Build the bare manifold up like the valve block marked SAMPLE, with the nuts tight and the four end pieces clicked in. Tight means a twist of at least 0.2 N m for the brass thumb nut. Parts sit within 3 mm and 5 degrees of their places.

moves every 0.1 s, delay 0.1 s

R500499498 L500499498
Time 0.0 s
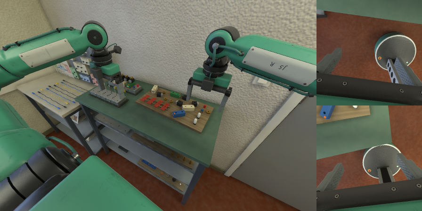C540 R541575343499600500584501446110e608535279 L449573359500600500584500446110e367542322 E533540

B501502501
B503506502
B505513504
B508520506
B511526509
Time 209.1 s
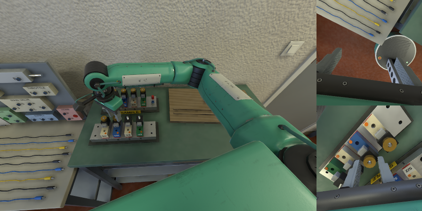C549 R451610331500600500415500552035e540569355 L365569270500600500594500534110e346539182 E480549

R538484513500496500500
R551492518500492500500
R558499521500488500500
R559504521500485500500
R559507520500483500500
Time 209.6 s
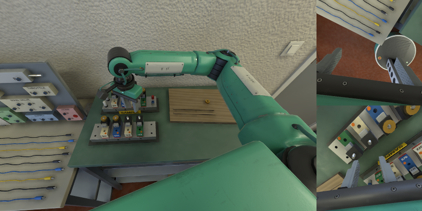C549 R468604337500600500411500545040e562563356 L366569270500600500594500534110e346539182 E480549

R559508520500483499500
R560509520500483499500
R560509521500483499500
R559509521500483499500
R559509520500484500500
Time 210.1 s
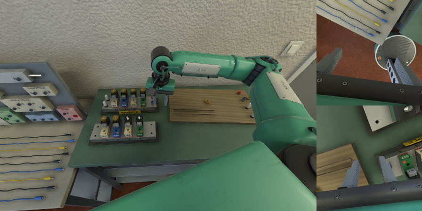C549 R503609350500600500401500512040e596566348 L365569270500600500594500534110e345539182 E480549

R559509520500484500500e552496468
R559509520500483499500
R558508521500483499500
R558509521499483500500
R558509521499484500500
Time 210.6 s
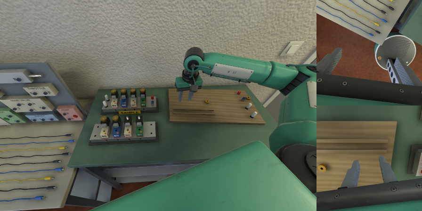C549 R535614362500600500402500481040e623565331 L365569270500600500594500534110e345539182 E480549

R558510520500485500500
R554511519501489500500
R549512517500494499500
R537512513
R525511509
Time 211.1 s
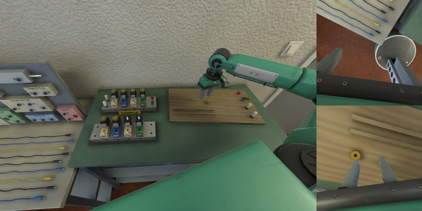C549 R564620373500600499409499460040e637563315 L365569270500600500594500534110e345539182 E480549

R513507504
hold
hold
hold
hold
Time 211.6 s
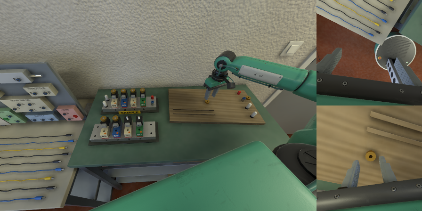C549 R571624376500600499409500459040e639563312 L365569270500600500594500534110e345539182 E480549

hold
R499499499
hold
R499499499
hold
hold
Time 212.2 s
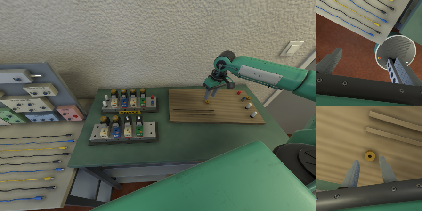C549 R571624376500600499409500459040e639563312 L365569270500600500594500534110e345539182 E480549

hold
R500505499
R499511500
R499517500501500501500
R500520499
R501517499
